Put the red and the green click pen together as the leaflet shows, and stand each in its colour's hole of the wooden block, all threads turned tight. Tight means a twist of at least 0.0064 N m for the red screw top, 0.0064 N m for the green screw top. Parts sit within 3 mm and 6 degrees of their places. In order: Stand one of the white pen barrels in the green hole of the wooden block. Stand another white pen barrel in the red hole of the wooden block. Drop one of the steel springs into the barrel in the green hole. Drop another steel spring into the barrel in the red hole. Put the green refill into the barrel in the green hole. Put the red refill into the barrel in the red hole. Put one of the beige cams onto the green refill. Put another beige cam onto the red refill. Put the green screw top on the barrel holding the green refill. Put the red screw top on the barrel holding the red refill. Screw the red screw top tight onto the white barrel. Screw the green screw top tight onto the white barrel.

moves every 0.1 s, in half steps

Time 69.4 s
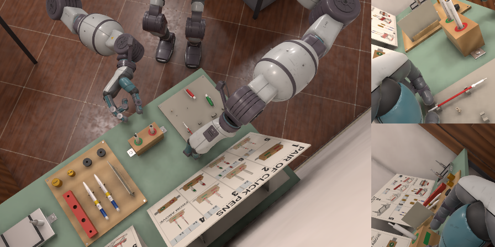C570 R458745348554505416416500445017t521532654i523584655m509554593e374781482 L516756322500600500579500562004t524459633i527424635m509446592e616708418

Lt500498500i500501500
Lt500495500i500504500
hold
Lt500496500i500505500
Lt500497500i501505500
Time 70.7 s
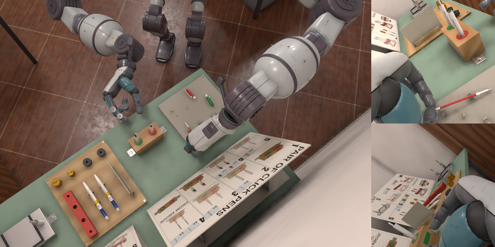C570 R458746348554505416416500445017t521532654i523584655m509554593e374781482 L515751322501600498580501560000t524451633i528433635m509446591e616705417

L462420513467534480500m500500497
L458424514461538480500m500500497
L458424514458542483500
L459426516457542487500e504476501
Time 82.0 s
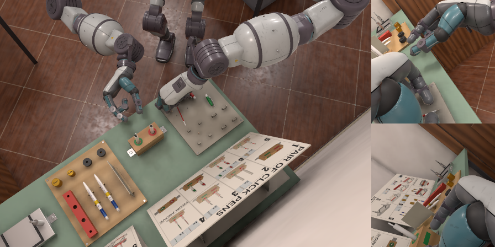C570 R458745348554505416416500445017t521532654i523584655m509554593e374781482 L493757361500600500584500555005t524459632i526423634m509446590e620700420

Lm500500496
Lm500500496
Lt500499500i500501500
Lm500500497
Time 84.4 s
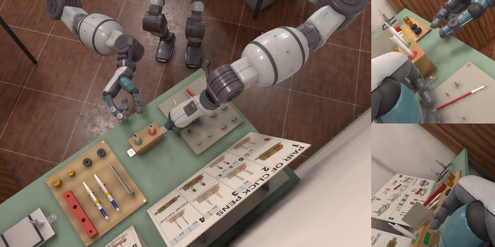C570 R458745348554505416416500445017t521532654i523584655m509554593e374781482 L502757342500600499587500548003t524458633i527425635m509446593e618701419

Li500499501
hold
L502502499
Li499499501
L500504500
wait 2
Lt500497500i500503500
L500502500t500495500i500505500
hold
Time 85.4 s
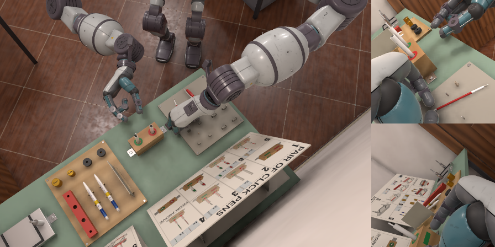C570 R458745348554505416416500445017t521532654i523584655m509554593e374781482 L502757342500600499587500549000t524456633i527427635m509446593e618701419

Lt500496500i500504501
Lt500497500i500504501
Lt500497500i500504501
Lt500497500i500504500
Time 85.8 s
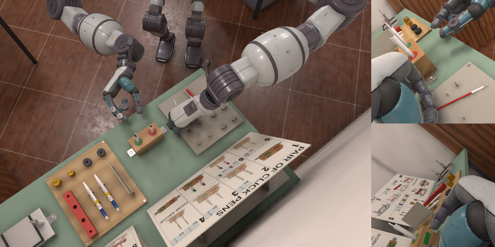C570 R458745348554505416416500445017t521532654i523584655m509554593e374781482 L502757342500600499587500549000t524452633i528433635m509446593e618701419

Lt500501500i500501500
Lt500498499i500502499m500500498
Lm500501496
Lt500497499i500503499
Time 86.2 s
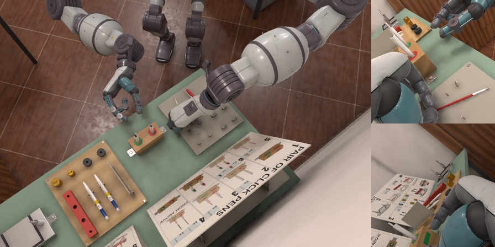C570 R458745348554505416416500445017t521532654i523584655m509554593e374781482 L502757342500600499587500549000t524452633i528434635m509446590e618701419

Lm500500496
Lm500500496
Lm500500496
Lm500500497
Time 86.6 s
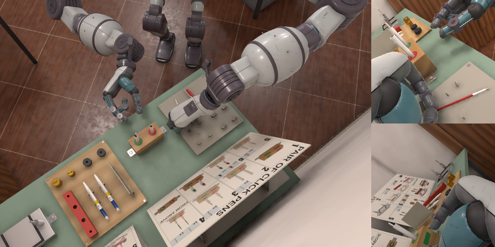C570 R458745348554505416416500445017t521532654i523584655m509554593e374781482 L502757342500600499587500549000t524452634i528434635m509446585e618701419

hold
Lm500499498
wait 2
L500492500
L500474500500502500500
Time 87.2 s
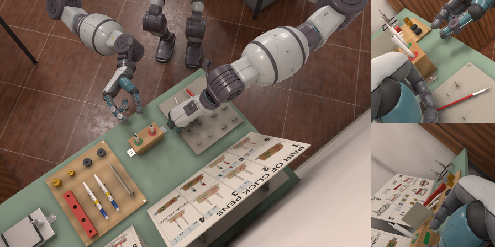C570 R458746348554505416416500445017t521532654i523584655m509554593e374781482 L502756342500600499588500548000t524452634i528434635m509445583e618701419

L495450497491508496500
L484428496476522490500
L474416497463532486500e491462490
L470412498454536486500e496460495
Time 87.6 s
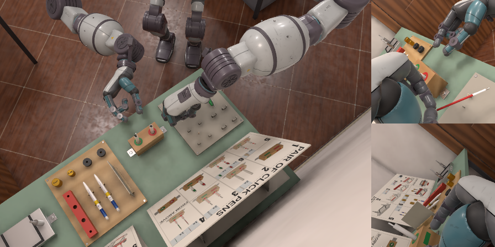C570 R458745348554505416416500446017t521532654i523584655m509554593e374780482 L498740341506597478595502532000t524452634i528434635m509445583e617695417

L470414496451540489500e499470498
L472420496450540493500e505480503
L474426495449540498500e513488511
L476432495449540502500e517498514
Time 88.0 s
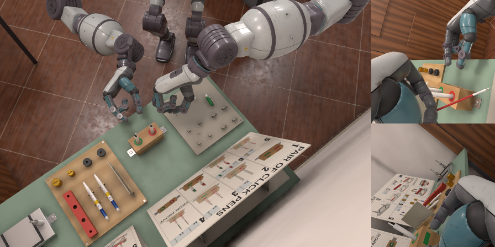C570 R458745348554505416416500445017t521532654i523584655m509554593e374781482 L492722338497582442600504501000t524452634i528434636m509445583e618690418

L477440492450538506500e522506519
L479452492451538510500e523516521
L478460490452538514500e523522521
L481472491455536517500e520530519
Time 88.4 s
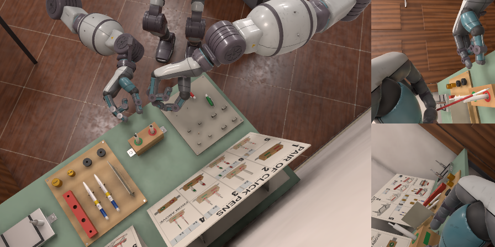C570 R458746348555505416416500445017t521532654i523584655m509554593e374780482 L486710336473555421596506471000t524452634i528434636m509445583e622693422

L481478491459534518500
L484484488466530518500
L486490487470526519500
L486494487473524520500
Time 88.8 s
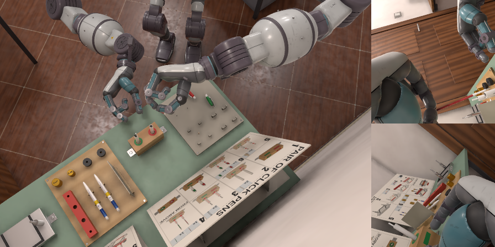C570 R458745348554505416416500445017t521532654i523584655m509554593e374781482 L481705333450529419586507450000t524452634i528434636m509445583e623703424

L487494489473524520500e478600502
L486494487475522522500e465606500
L486494487477522521500e454610499
L487504491481518520500
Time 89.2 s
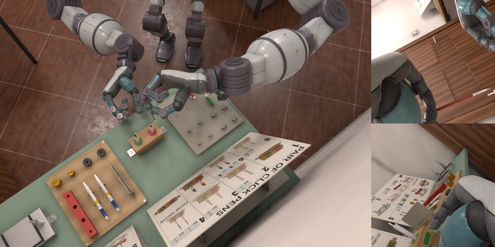C570 R458745348554505416416500445017t521532654i523584655m509554593e374780482 L477702331434507425575508435000t524452634i528434636m509445583e616724424

L491510492486514517500
L494510495
hold
hold
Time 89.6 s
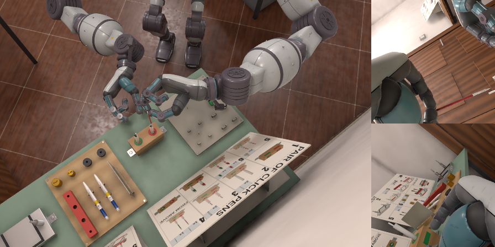C570 R458745348554505416416500445017t521532654i523584655m509554593e374780482 L476704331431500428572509431000t524452634i528434636m509445583e611735424

hold
hold
hold
L499508498506500507500
L499516498512500511500e486536508
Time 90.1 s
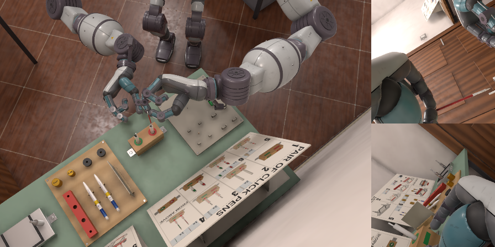C570 R458745348554505416416500445017t521532654i523584655m509554593e374780482 L476704331431500428572511431000t524452634i528434636m509445583e610736424

L499536498510500507500e481550514
L500552500e486546517
L498560501e490540517
L500558500
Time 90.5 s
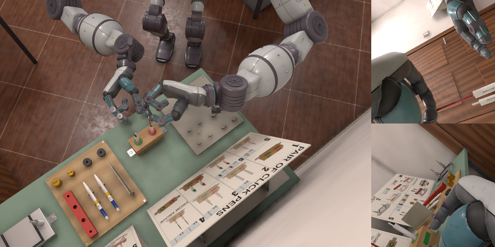C570 R458746348554505416416500445017t521532654i523584655m509554593e374781482 L476713331431501428571517432000t524452634i528434636m509445583e607746428

L501550502e487540518
L499538502e480542516
L498520501
hold
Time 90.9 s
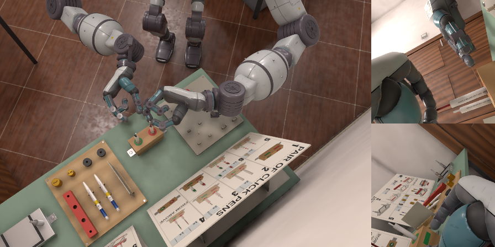C570 R458745348554505416416500445017t521532654i523584655m509554593e374780482 L476723331430501428571517432000t524452634i528434636m509445583e604753431

hold
hold
L500500500
L500502500
L500504500
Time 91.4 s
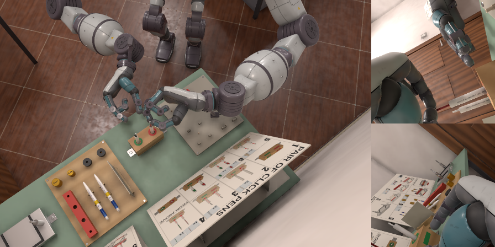C570 R458745348554505416416500445017t521532654i523584655m509554593e374780482 L476723331431501428571517432000t524452634i528434636m509445583e604753431

L500504500
L500504500
L500504500
L500504500
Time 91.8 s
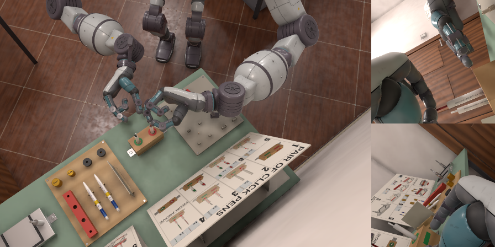C570 R458745348554505416416500445017t521532654i523584655m509554593e374780482 L476724331431501428571517432000t524452634i528434636m509445583e604754431

L500504500
L500504500
L500504500
L500504500
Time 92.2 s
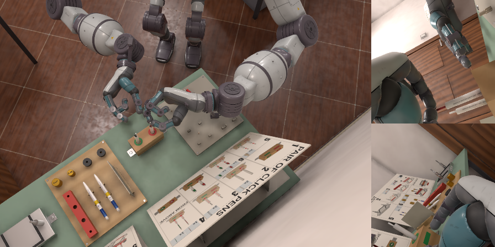C570 R458745348554505416416500445017t521532654i523584655m509554593e374780482 L476725331431501428571517432000t524452634i528434636m509445583e604754431

hold
hold
hold
L500502500
L500504500
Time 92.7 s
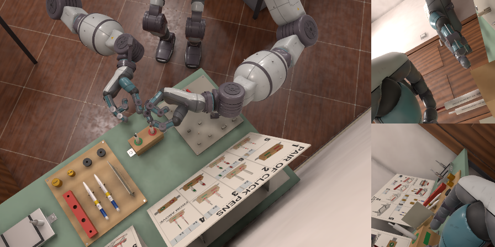C570 R458745348554505416416500445017t521532654i523584655m509554593e374780482 L476725331431501428571517432000t524452634i528434636m509445583e604755432

hold
L501504502
hold
L500502500
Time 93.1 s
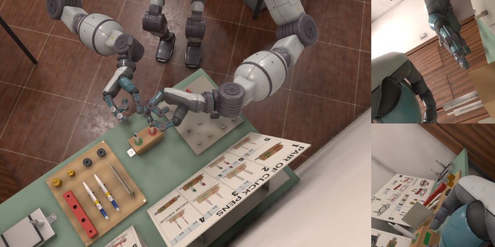C570 R458745348554505416416500445017t521532654i523584655m509554593e374780482 L476726331431501428571517432000t524452634i528434636m509445583e604755432

hold
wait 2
Lt500498499i500501499
Lt501500500i500501500
Lt500501500i500499500
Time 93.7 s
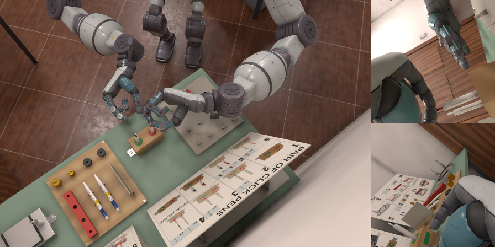C570 R458745348554505416416500445017t521532654i523584655m509554593e374780482 L476726331431501428571517432000t524452634i528434636m509445583e604755432

Lt500502500i500497500m500500502
Lt500505500i499494500m500500503
Lt500508500i499491500m500500507
Lt500506500m499500507
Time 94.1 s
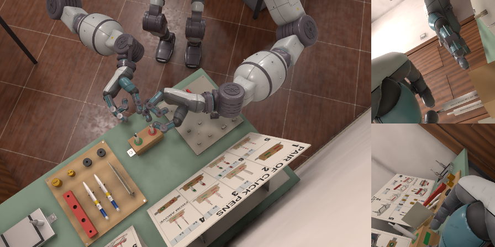C570 R458745348554505416416500445017t521532654i523584655m509554593e374780482 L476726331431501428571517432002t524458634i527427636m509445588e604755432

Lt500503500
Lm500500503
Lm500500502
L501490502
L503470503
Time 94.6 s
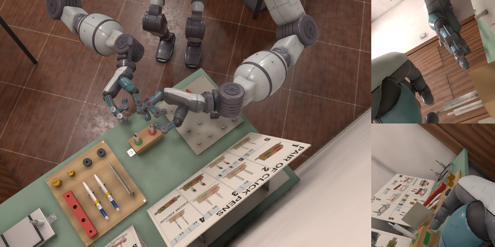C570 R458746348554505416416500445017t521532654i523584655m509554593e374781482 L476725331431501428571517432004t524460634i527424636m508446593e604755432

L509462504506494492500
L520472505517484480500
L531486506526478474500e578382488
L533500507530476473500e568378491
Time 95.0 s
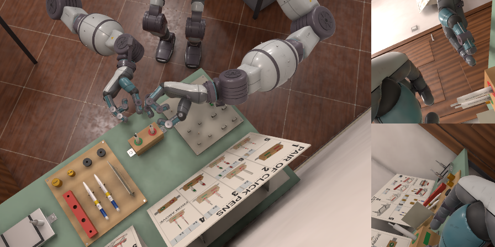C570 R458745348554505416416500445017t521532654i523584655m509554593e374781482 L480720332439517422579515441004t524460634i527424636m508445593e615738429

L532510503532474472500e553378489
L532510501535474476500e538388489
L531512499537474477500
L533512499540472478500
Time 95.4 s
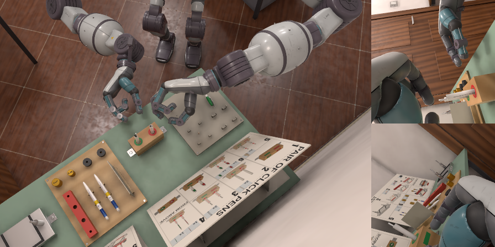C570 R458745348554505416416500446017t521532654i523584655m509554593e374781482 L488723332461545420592511461004t524460634i527424636m508445593e624715427

L535516498544468479500
L536520496549466482500
L536524496552464485500
L538530493553464489500
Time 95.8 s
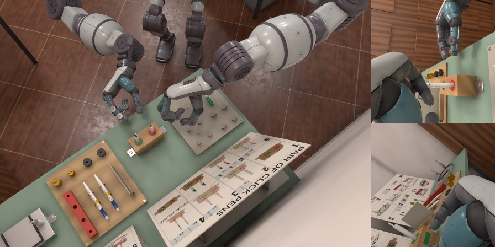C570 R458745348554505416416500446017t521532654i523584655m509554593e374781482 L497729332487575435599508489004t524460634i527424636m508445593e622707423

L538532493552464491500e482478480
L540536493553462495500e482482482
L541542492552462500500e485492485
L541546490551462504500
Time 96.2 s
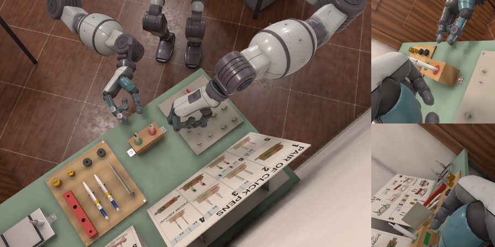C570 R458746348554505416416500446017t521532654i523584655m509554593e374781482 L507738332503595467598503519004t524460634i527424636m508445593e618704420

L543546490550462507500
L537546491542468509500
L524544495527478507500
L512534499513488502500
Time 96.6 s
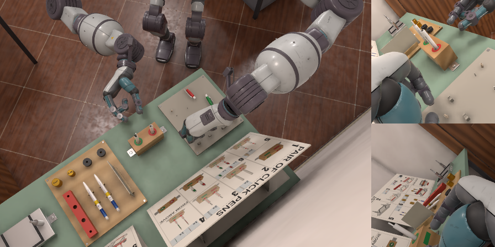C570 R458745348554505416416500445017t521532654i523584655m509554593e374781482 L514748331501600498591500542004t524460634i527424636m508445593e617707419

L504518499504496501500
L500504500
hold
hold
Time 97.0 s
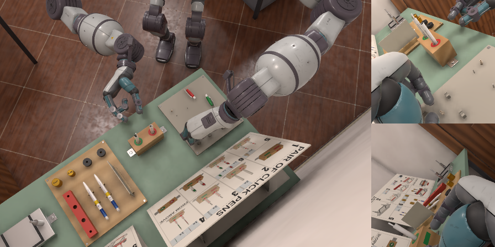C570 R458745348554505416416500445017t521532654i523584655m509554593e374781482 L515751331501600500590499543004t524460634i527424636m508445593e617708419

L497512505498500501500t500501500i500499500
L495526510
L495532510498498501500
L497528505e503502503
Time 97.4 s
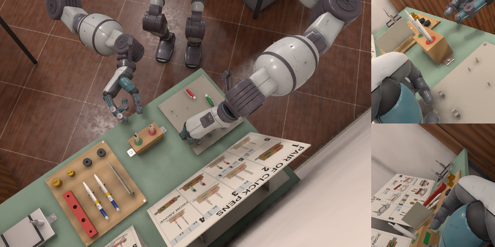C570 R458746348554505416416500445017t521532654i523584655m509554593e374781482 L514755333501600499590500544006t524460634i527423636m508445593e618710420

L500516500
hold
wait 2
Lt500496499i500503500
Lt500494499i500505500
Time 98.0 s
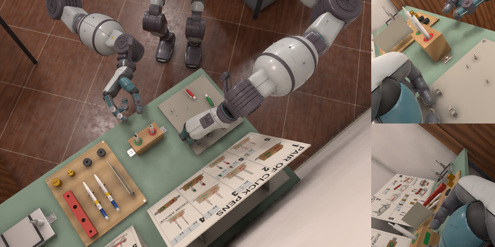C570 R458745348554505416416500445017t521532654i523584655m509554593e374780482 L514757333500600499590500544005t524460634i527424635m508445593e618710421

L500502500t500495500
Lt500496500i500505500
Li500504500
Lt500497500i500504501
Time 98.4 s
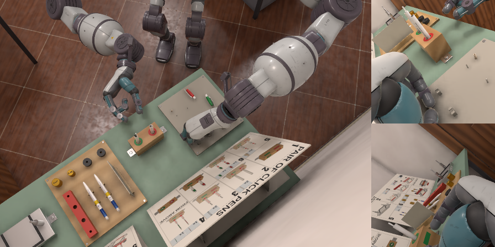C570 R458745348554505416416500445017t521532654i523584655m509554593e374780482 L514757333500600499590500544000t524454633i527430635m508445593e618710421

Lt500497500i500504501
Lt500496500i500504501
Lt500500499i500501499
Lt501498498i501502498m500500497
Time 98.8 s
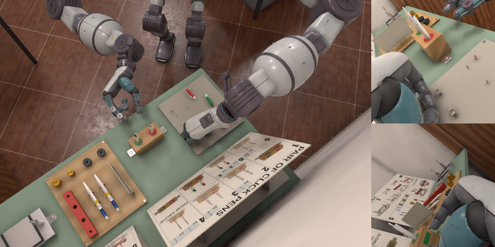C570 R458745348554505416416500445017t521532654i523584655m509554593e374780482 L513757333500600499590500544000t524453634i527433636m508445593e618710421

L500496500m500501496
L500476500t501496499i501503499
L487454498501502502500i500503499m500500496
L464440492499504502500m500500496
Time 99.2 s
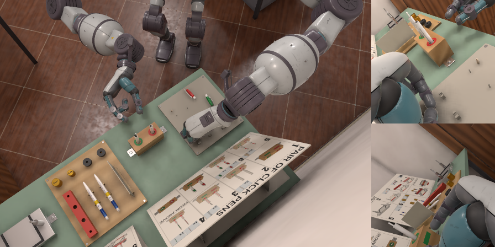C570 R458745348554505416416500445017t521532654i523584655m509554593e374781482 L513752333500600499590501544000t524452633i528433635m508446589e618708420

L442434486499504502500m500500496
L428434481499506502500t500497498m500500496
L422438481499506502500e441474454
L419438480497506503500m500500497e437472454
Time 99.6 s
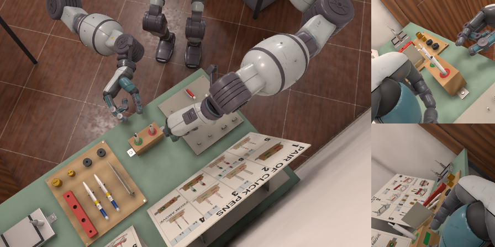C570 R458746348554505416416500446017t521532654i523584655m509554593e374780482 L498738329498600498592503540000t524452633i528433635m508446584e607704411

L415444481497508503500m500499497e433478457
L411454480497508503500e430484460
L410460478495508506500e429486462
L413468479495508506500e427488465
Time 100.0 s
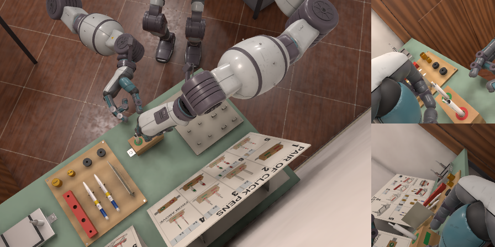C570 R458745348554505416416500446017t521532654i523584655m509554593e374781482 L479727324495600496594506534000t524452633i528433635m509445581e591700402

L428480481497506503500
L449494488
L471504494499502502500
L491502496
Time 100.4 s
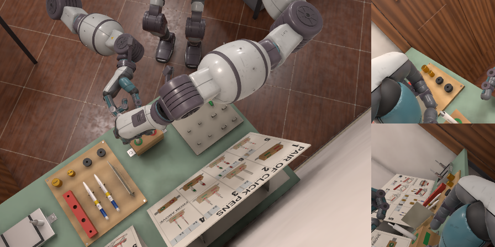C570 R458746348554505416416500446017t521532654i523584655m509554593e374781482 L467725321493600496595508531000t524452633i528433635m509445581e581699397

hold
hold
hold
L497506505498500501500
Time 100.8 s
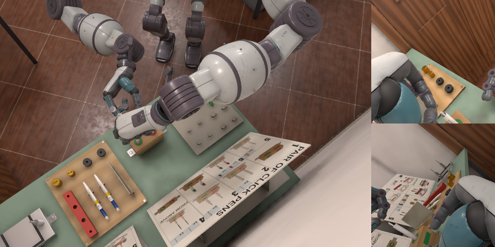C570 R458745348554505416416500445017t521532654i523584655m509554593e374781482 L467725321492600495595509531000t524452633i528433635m509445581e581700398

L496510509
L498512507499500498500
L499510504
hold
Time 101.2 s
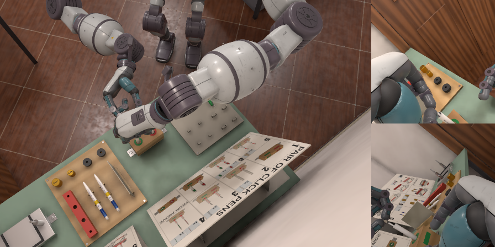C570 R458745348554505416416500445017t521532654i523584655m509554593e374780482 L466727323493600494595508531000t524452633i528433635m509445581e581701398

hold
L500500500
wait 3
L500502500
hold
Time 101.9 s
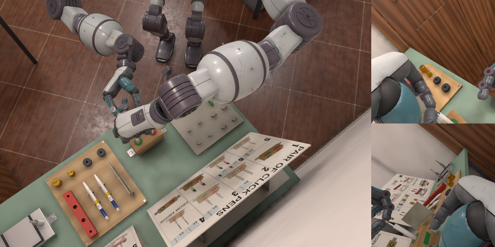C570 R458745348554505416416500445017t521532654i523584655m509554593e374781482 L466728323493600494595508531000t524452633i528433635m509445581e581701398

L500504500
L500504500
L500504500
L500500500
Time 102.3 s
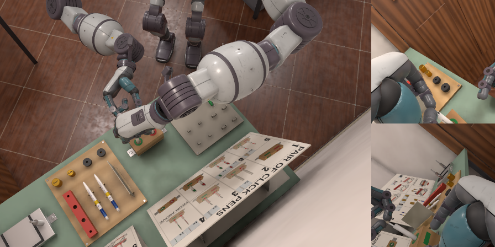C570 R458745348554505416416500445017t521532654i523584655m509554593e374780482 L466728323493600494595508531000t524452633i528433635m509445581e582701398

hold
hold
hold
hold
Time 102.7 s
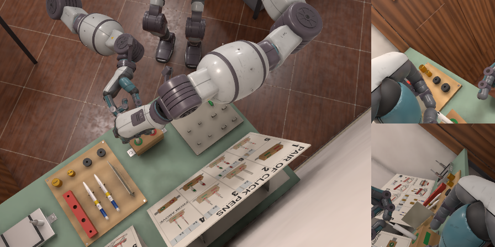C570 R458745348554505416416500445017t521532654i523584655m509554593e374781482 L466728323493600495595508531000t524452633i528433635m509445581e581701398

hold
hold
L500498500
hold
hold
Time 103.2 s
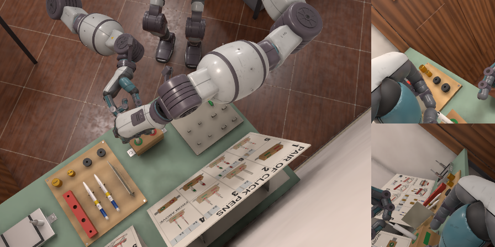C570 R458745348554505416416500445017t521532654i523584655m509554593e374781482 L466728323493600495595508531000t524452633i528433635m509445581e581701398

L501500498
hold
L500500500
hold
hold
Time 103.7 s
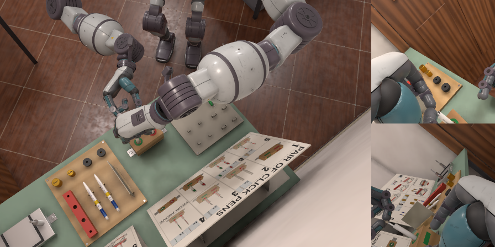C570 R458745348554505416416500445017t521532654i523584655m509554593e374781482 L466728323493600495595508531000t524452633i528433635m509445581e581701398

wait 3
L500502500
L500504500
L500504500
L500504500
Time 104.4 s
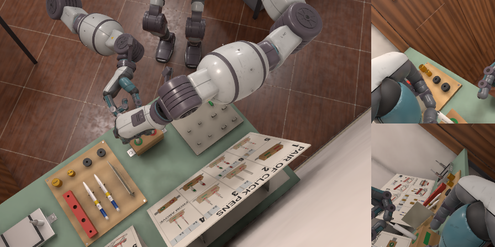C570 R458745348554505416416500445017t521532654i523584655m509554593e374781482 L466728323493600495595508531000t524452633i528433635m509445581e581701398

L500504500
hold
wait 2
Lt500499499i500502499
Lt499500500i500501500
